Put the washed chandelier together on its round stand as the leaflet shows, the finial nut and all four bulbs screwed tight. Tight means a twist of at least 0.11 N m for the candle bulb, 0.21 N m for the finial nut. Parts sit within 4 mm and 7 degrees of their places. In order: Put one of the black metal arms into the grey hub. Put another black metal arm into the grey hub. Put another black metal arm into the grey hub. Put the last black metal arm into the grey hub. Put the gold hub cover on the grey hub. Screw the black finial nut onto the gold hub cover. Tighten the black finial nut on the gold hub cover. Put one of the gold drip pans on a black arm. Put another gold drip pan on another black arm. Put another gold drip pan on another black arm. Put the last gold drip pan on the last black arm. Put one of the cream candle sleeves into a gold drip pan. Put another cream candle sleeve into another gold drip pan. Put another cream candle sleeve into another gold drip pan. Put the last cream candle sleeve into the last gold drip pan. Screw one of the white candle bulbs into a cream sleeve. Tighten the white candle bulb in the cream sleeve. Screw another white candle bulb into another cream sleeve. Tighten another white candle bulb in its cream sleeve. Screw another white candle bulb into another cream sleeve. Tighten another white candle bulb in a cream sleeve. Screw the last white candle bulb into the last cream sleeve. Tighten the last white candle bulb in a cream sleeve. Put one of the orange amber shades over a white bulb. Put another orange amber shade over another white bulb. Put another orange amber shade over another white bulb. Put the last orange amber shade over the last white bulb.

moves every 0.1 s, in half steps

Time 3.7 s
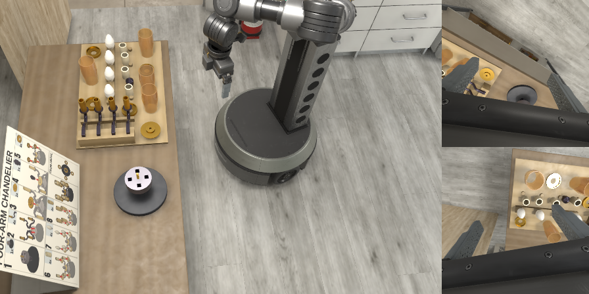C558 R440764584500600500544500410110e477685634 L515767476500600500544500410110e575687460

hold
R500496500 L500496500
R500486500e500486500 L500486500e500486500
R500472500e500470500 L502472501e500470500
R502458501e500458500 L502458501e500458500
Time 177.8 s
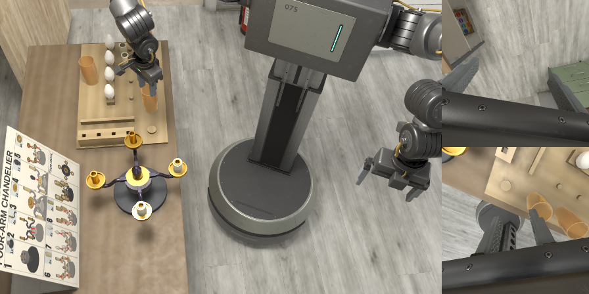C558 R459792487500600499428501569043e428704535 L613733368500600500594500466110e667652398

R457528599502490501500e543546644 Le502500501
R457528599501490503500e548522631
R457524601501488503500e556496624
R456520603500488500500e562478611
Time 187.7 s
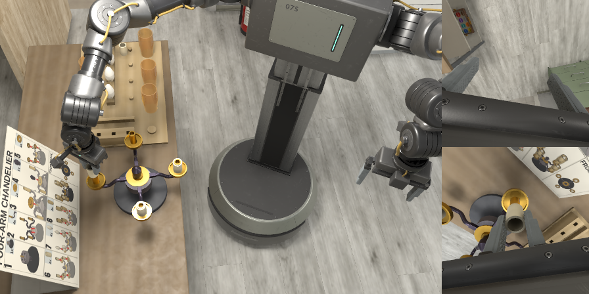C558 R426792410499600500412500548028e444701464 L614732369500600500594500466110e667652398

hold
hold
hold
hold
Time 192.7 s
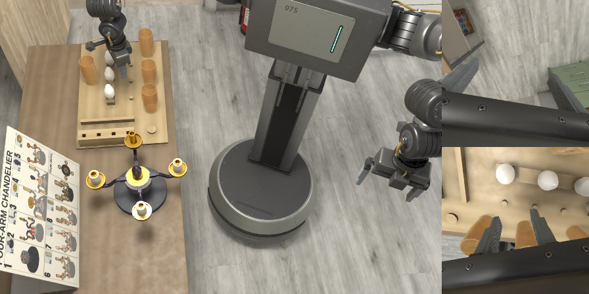C558 R433808520500600499454501589046e444711573 L613733369500600500594500466110e667653399

R490524610502518501500e562506576
R488524609500518500500
R486524608500516500500
R483522606500516500500e554498551
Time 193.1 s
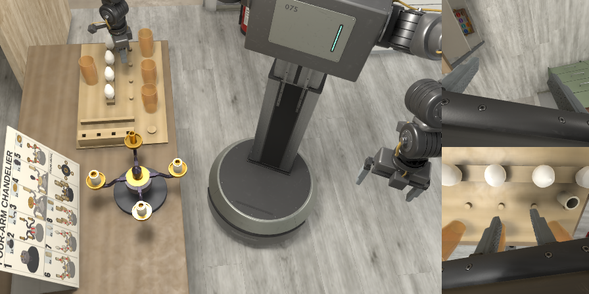C558 R430813543500600500466500594046e457711587 L613733369500600500594500466110e667652398

R483522606500518500500e549506542
R482522604500518500500e549516537
R487526588502514501500e541518530
R490530566501510503500
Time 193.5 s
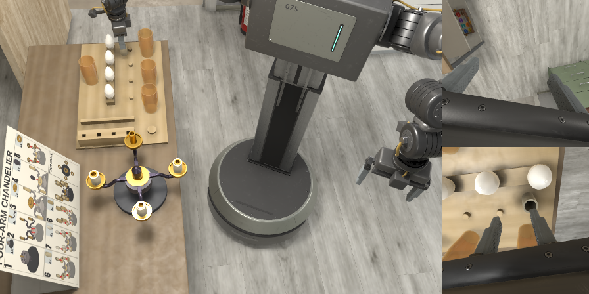C558 R427818564500600500477500597046e466713595 L613733369500600500594500466110e667652398

R494536537
R495536515500502500500
R497524501
hold
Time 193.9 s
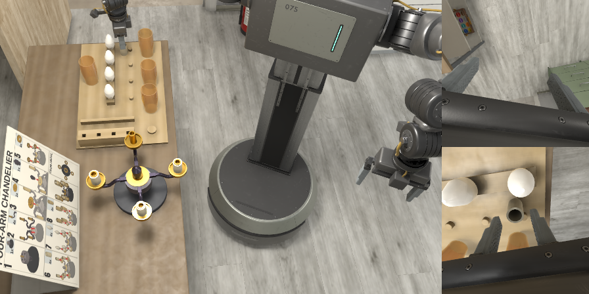C558 R426825569500600500479500598046e467717595 L613733369500600500594500466110e667652398

hold
hold
hold
hold
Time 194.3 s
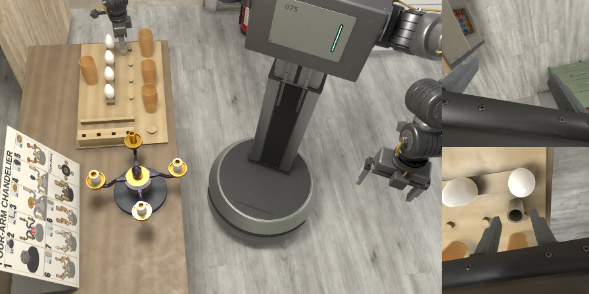C558 R426825569500600500479500598046e467717595 L613733369500600500594500466110e667652398

R500516500
R500530500
R500534500
R500528500
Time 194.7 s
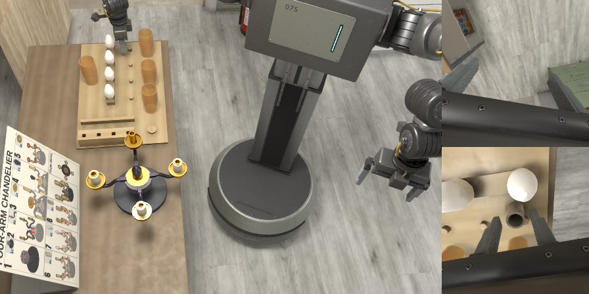C558 R426830569500600500479500598046e466720594 L613733369500600500594500466110e667652398

R500516500
R500506500
hold
R502500501500500500476
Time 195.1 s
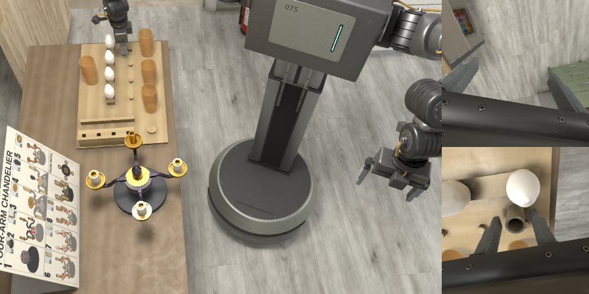C558 R426832569500600500479500598046e465721593 L613733369500600500594500466110e667652398

hold
hold
hold
R500496500e504506502
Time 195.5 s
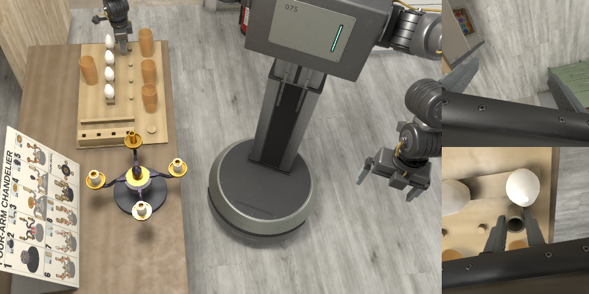C558 R426832569500600500479500598028e465721593 L613733369500600500594500466110e667652398

R500482500500500500494
R500468500
R500458500
R501460498
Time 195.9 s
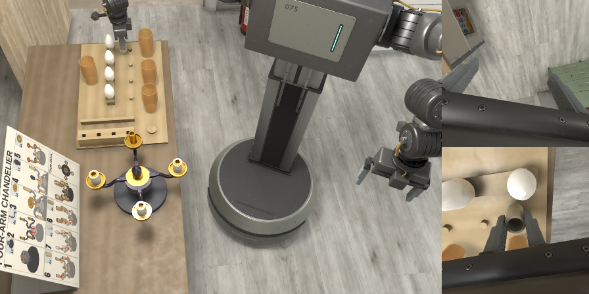C558 R426826569500600500479500598027e467718595 L613733369500600500594500466110e667652398

R502474501
hold
hold
R498500499
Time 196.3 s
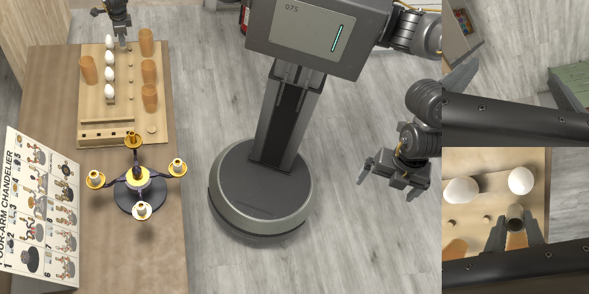C558 R426823569500600500479500598027e467716595 L613733369500600500594500466110e667652398

R500498496
R505490474
R512480448
R517470422e483498488
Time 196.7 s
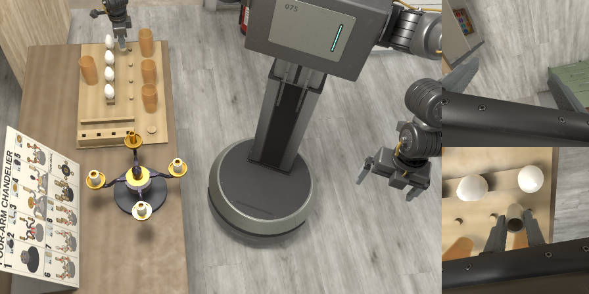C558 R427821564500600500479500598027e466715595 L613733369500600500594500466110e667652398

R519466405
R520464397
R520464397
R519464399e453496459
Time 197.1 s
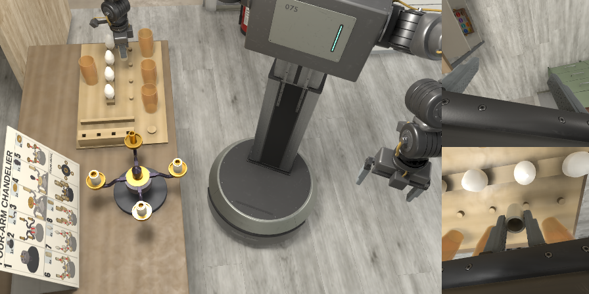C558 R431814544500600500479500598027e459714589 L613733369500600500594500466110e667652398

R519462399e442486443
R519462399e437478435
R521464400e436474427
R521464400500500500500e438474419
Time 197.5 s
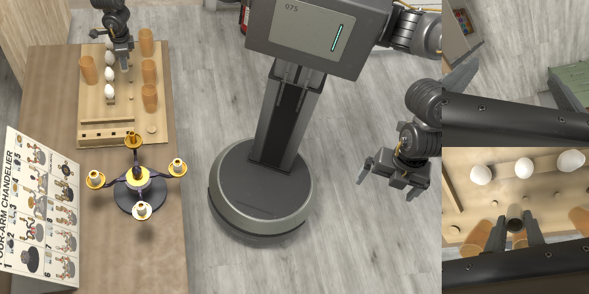C558 R435806523500600500479500598027e446710576 L613733369500600500594500466110e667652398

R522464398e442484415
R522464398
R520462397
R519462399
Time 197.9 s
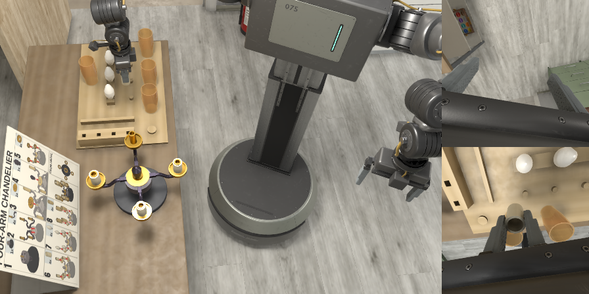C558 R440798502499600500479500598027e435708558 L613733369500600500594500466110e667652398

R521462400
R522462398
R522464398
R520464397
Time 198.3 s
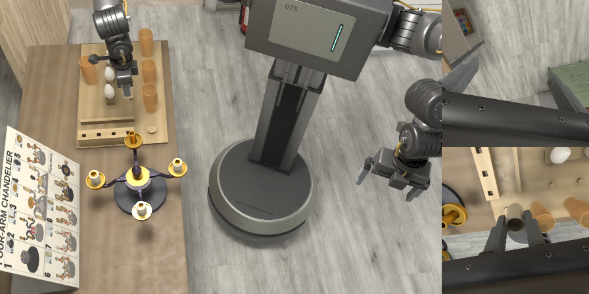C558 R444791481500600500479500598027e428706536 L613733369500600500594500466110e667652398

R519464399e488468391 Le500502500
R522462398e496452386
R519460399e505436391
R521464404e509442401
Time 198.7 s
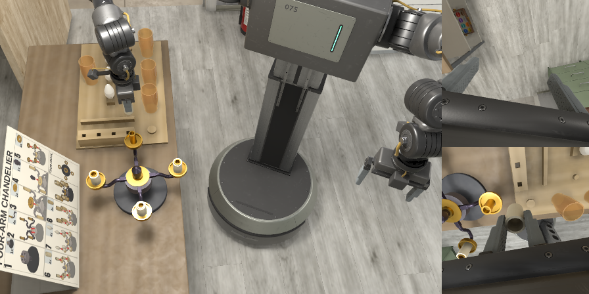C558 R448783460500600500479500598027e427698513 L613733369500600500594500466110e667653399

R516470415e518442412
R511492441e513468438
R505516469e507494464
R501526492
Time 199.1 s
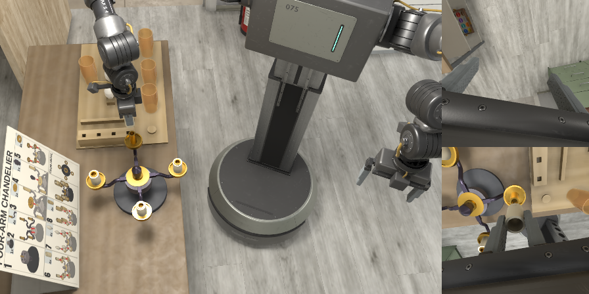C558 R451781447500600500479499598027e430690499 L614733368500600500594500466110e667652398

R500526500
R499520502
R500516500
R501510498
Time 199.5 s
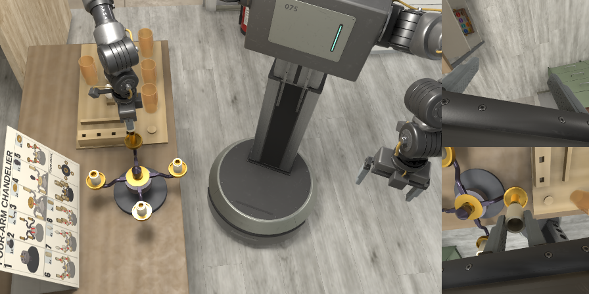C558 R450785447500600500479500598027e430693498 L613733369500600500594500466110e667652398

R500506500
hold
hold
hold
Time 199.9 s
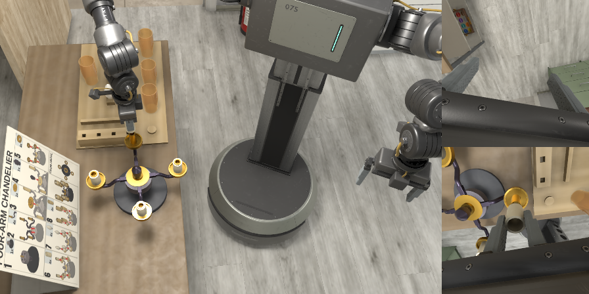C558 R450786446500600500479500598027e430693498 L613733368500600500594500466110e667652398

hold
hold
R502504501
R502508501
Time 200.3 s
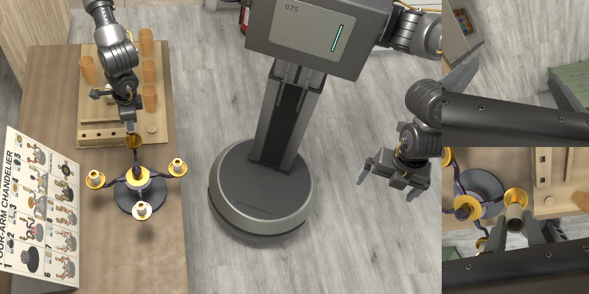C558 R451787447500600500479500598027e430693498 L613733368500600500594500466110e667652398

R500510500
R500510500
R500510500
R502510501
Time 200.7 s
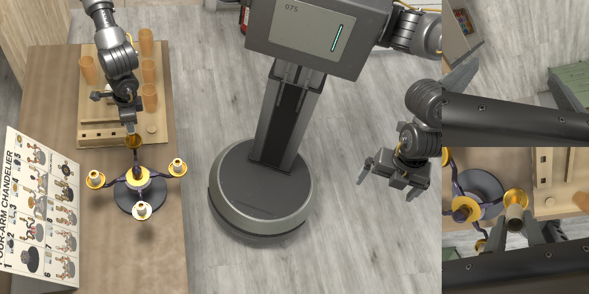C558 R450789447500600500479500598027e429694497 L613733369500600500594500466110e667652398

R502510501
R501510503
R499510502
R500510500
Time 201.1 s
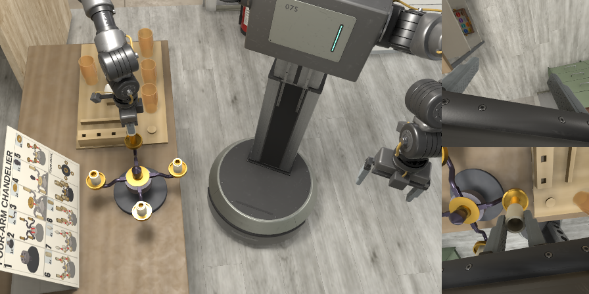C558 R451791447500600500479500598027e429696497 L613733369500600500594500466110e667652398

R500510500
R500510500
R500510500
R500510500
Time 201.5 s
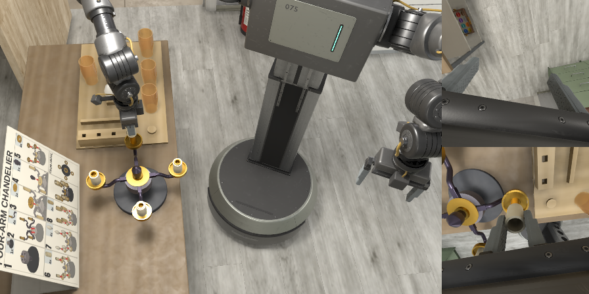C558 R451793447500600500479500598027e429697497 L613733369500600500594500466110e667652398

R500506500
hold
hold
R500514500
R500530500
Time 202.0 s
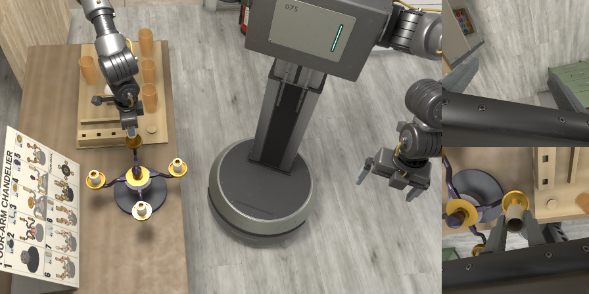C558 R451795447500600500479500598027e429698496 L613733369500600500594500466110e667652398

R500538500
R500536500
R500532500
R500524500500500500515e497524501
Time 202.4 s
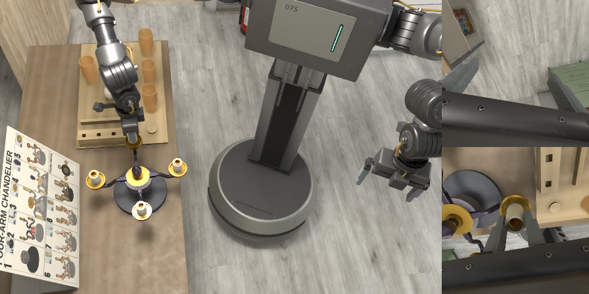C558 R450803447500600500479500598027e430702494 L613733368500600500594500466110e667652398

R500512500e499518502
Re499508502
hold
R502494501
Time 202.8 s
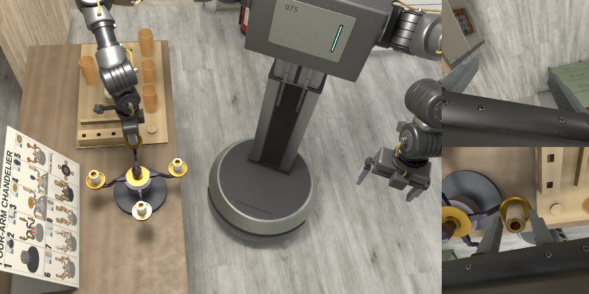C558 R450804447500600500479500598042e430704495 L613733369500600500594500466110e667653398

R502470501
R498440504500498500508
R493418516500494500500
R484418536500486500500
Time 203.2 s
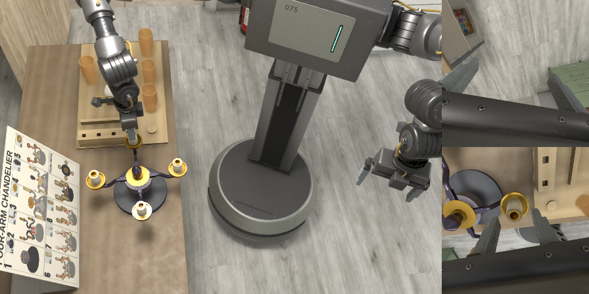C558 R450794448500600500478500597050e429699499 L613733368500600500594500466110e667653398

R470456567500466500500
R459504591500444500500
R451532603500434500500
R450540602500432500500
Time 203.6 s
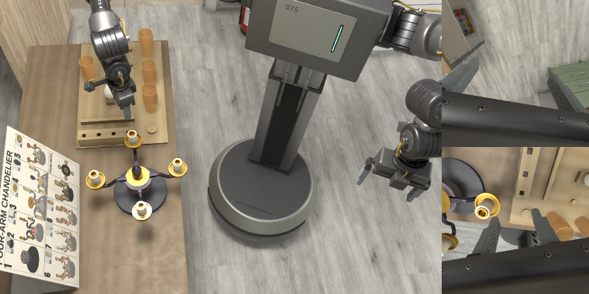C558 R442791464500600499446500584050e427701519 L613733369500600500594500466110e667653398

R450540600502434501500
R454538598502434501500
R456538598500432500500
R455536600500432500500
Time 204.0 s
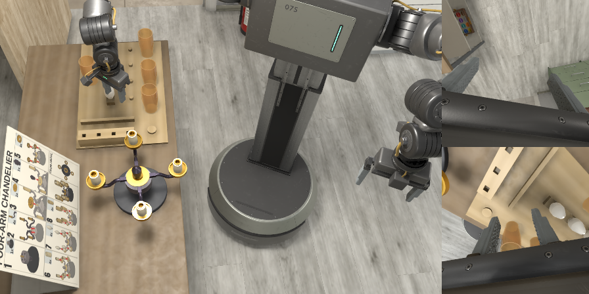C558 R433799485500600500414500550050e429707541 L613733368500600500594500466110e667653398

R453538604502432501500
R454538598499436502500
R460540583499444502500
R470540561500458500500
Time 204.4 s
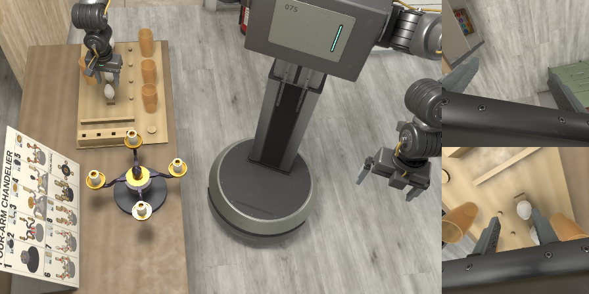C558 R423807505500600500400500508050e435711558 L613732369500600500594500466110e667653398

R483540534502476501500
R492538514
R498524504
hold
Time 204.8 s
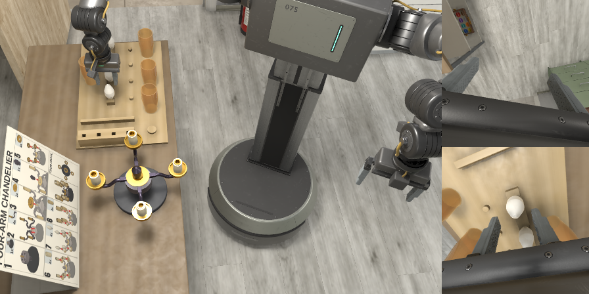C558 R421814509500600501400500497050e435711558 L613733368500600500594500466110e667653398

hold
hold
hold
hold
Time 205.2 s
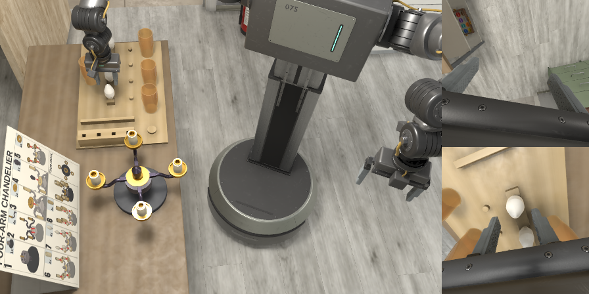C558 R421814510500600500400500497050e435711558 L613733369500600500594500466110e667653398

R499500497
hold
R501500498
hold
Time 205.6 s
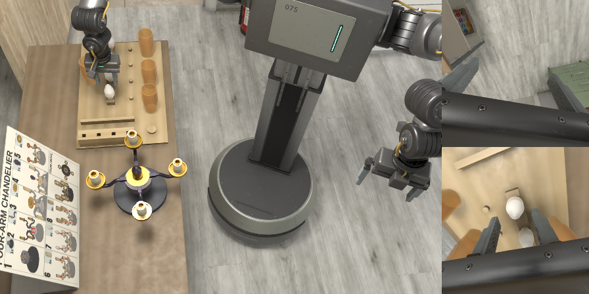C558 R421814509500600500400500497050e435711557 L613733369500600500594500466110e667653398

hold
hold
R500520500
R499542502e487494475
R499556502e484494462
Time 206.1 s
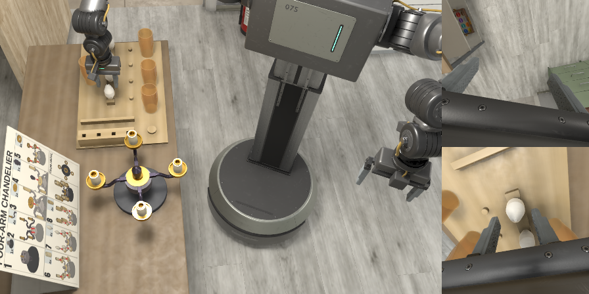C558 R421818509500600500400500497050e434710555 L613733369500600500594500466110e667652398

R500556500e485500460
R501546498e489504466
R502532501
R502516501
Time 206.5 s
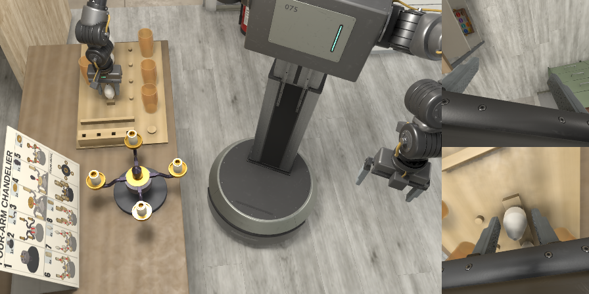C558 R421828509500600501400500497050e431711547 L613733368500600500594500466110e667652398

hold
R500500500
R500500500498500499477
hold
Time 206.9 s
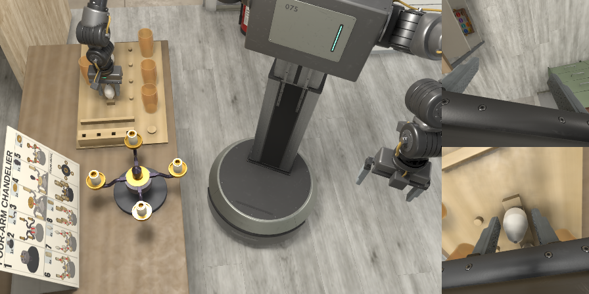C558 R421829509500600500400500497050e431711547 L613733369500600500594500466110e667652398

hold
hold
R500496500
R500486500
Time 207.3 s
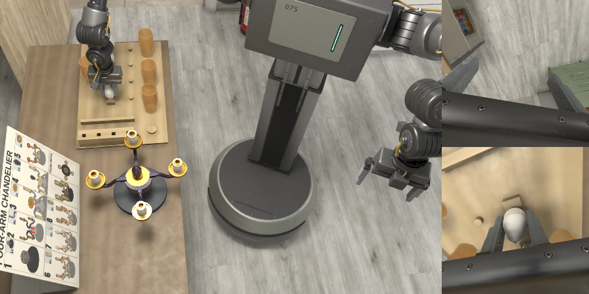C558 R421829509500600500400500497033e431711547 L613733369500600500594500466110e667652398

R500474500
R502468501
R502468501
R500468500e504490515
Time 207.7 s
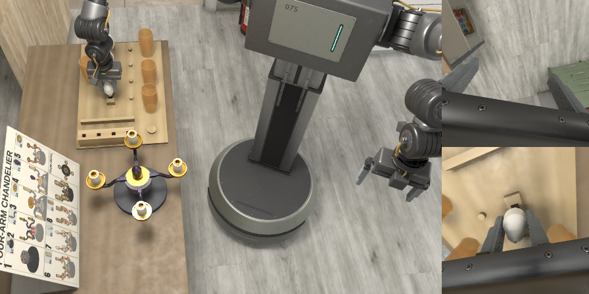C558 R421823509500600499400500497033e433710552 L613733369500600500594500466110e667652398

R500470500
R500482500
hold
hold
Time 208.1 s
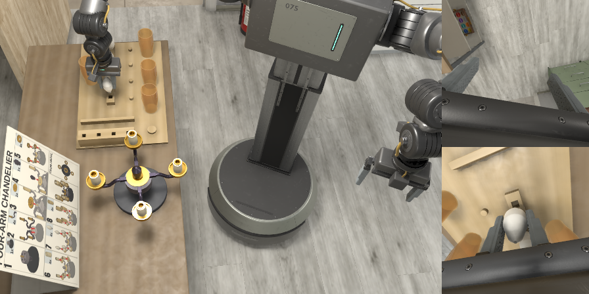C558 R421819509500600500400500497033e434709554 L613733369500600500594500466110e667652398

hold
R500492471500492500500
R501482439500482500500
R503474409502474501500
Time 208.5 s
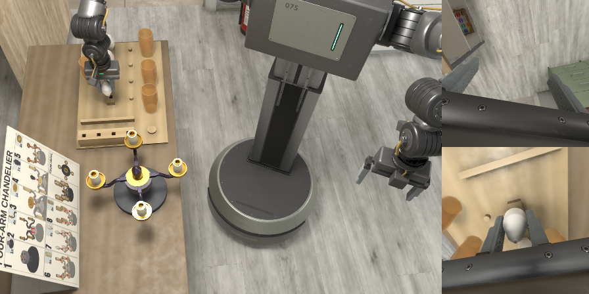C558 R421817502500600500401500489033e432709550 L613732369500600500594500466110e667652398

R503472396502470501500e479508425
R505470386500468500500e482510417
R508468390500468500500
R514468392500468500500
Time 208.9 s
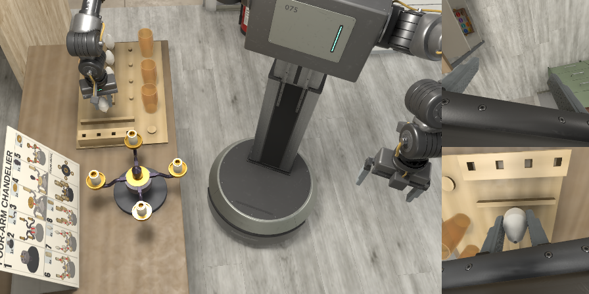C558 R422810479500600500406500467033e428710533 L613733368500600500594500466110e667652398

R516468391500468500500
R521468391500468500500
R522468392500468500500
R528468390500468500500
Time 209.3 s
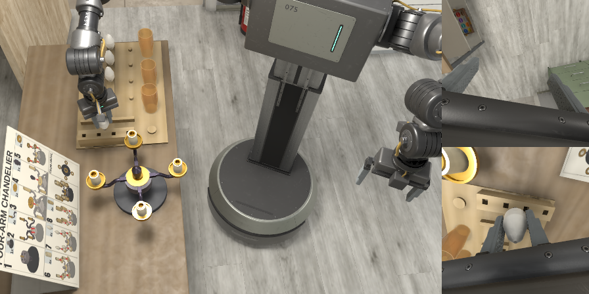C558 R427804456500600500416500446033e427710514 L613733369500600500594500466110e667652398

R531468393500468500500e509486397
R532468394499468502500e516478397
R534468395499468502500e523482401
R539468395500468500500e528476399
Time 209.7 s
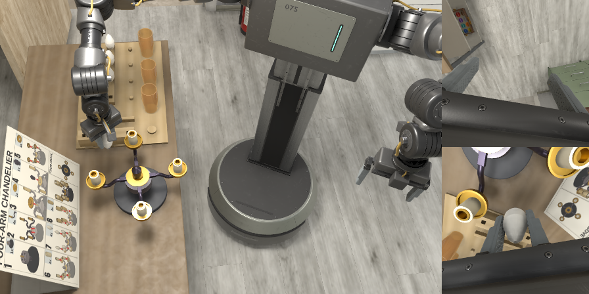C558 R433798434500600500430500428033e430706493 L613733369500600500594500466110e667652398

R542468396500468500500e537472398
R543466399499468502500e542466403
R549468401499468502500
R554470404500470500500
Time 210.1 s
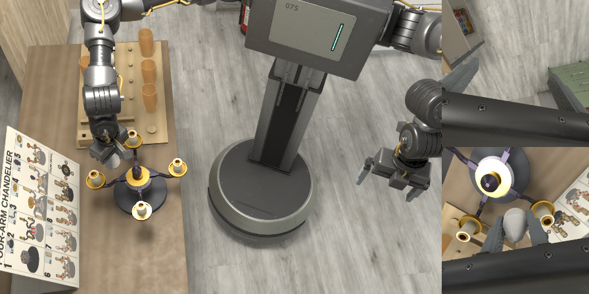C558 R443791413499600500448500414033e438700473 L613733369500600500594500466110e667652398

R560470406500468500500e563470408
R563468410500468500500e566468416
R566468411500468500500e571476420
R564470417500470500500
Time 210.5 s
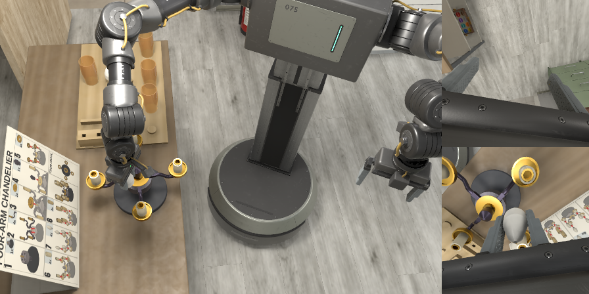C558 R456785395500600500469500405033e452695454 L613733368500600500594500466110e667652398

R558476425497472501500
R539496447497482501500
R521518472500492500500
R507526490
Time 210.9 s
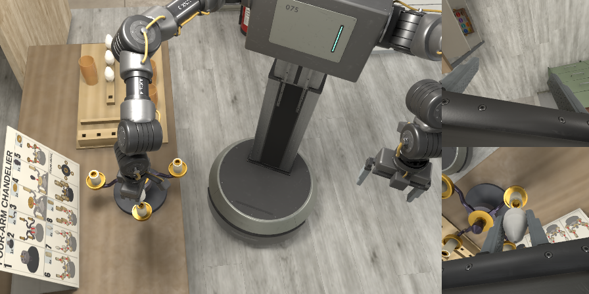C558 R463785385500600500480500402033e464695444 L614733368500600500594500466110e667652398

R501522498
R499514502
R499510502
R502506501
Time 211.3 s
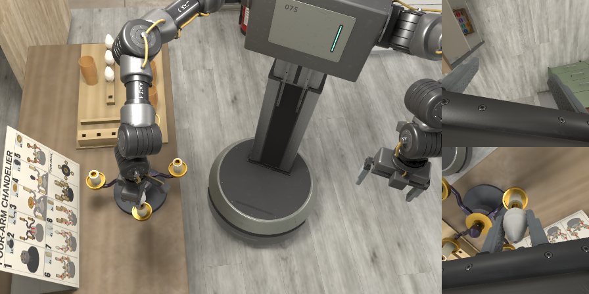C558 R463788385500600500480500402033e464698443 L613733369500600500594500466110e667653398

R502504501
hold
hold
hold
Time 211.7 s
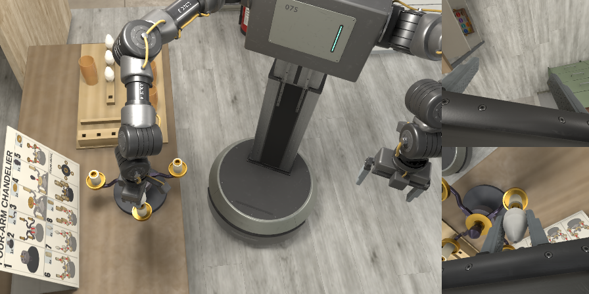C558 R463788385500600500480500402033e464698443 L613733368500600500594500466110e667653398

hold
hold
R499500502
hold
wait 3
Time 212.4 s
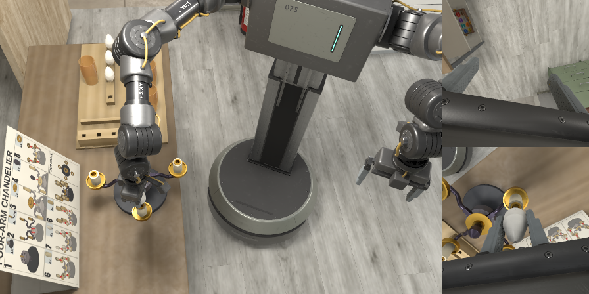C558 R463789385500600500480500402033e464698443 L613733369500600500594500466110e667653398

R500504500
R500508500
R500510500
R500508500
